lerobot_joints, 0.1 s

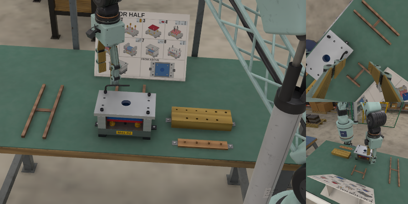R joints -34 46 83 1 51 -80, 765 505 164, 0 1 -100, 91 40 0, 96. Torso joints 163. Base. Camera -533 551 1069, 77 -14 -63, -14 -99 5
{"j1.pos": -34.4, "j2.pos": 45.6, "j3.pos": 83.4, "j4.pos": 0.6, "j5.pos": 50.6, "j6.pos": -79.9, "grip.pos": 55, "t1.pos": 163.2, "forward.pos": 0.0, "left.pos": 0.0, "turn_left.pos": 0.0}

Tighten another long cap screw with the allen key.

{"j1.pos": -36.6, "j2.pos": 43.9, "j3.pos": 87.4, "j4.pos": -0.2, "j5.pos": 48.7, "j6.pos": -78.2, "grip.pos": 55, "t1.pos": 163.2, "forward.pos": 0.1, "left.pos": 0.0, "turn_left.pos": 0.0}
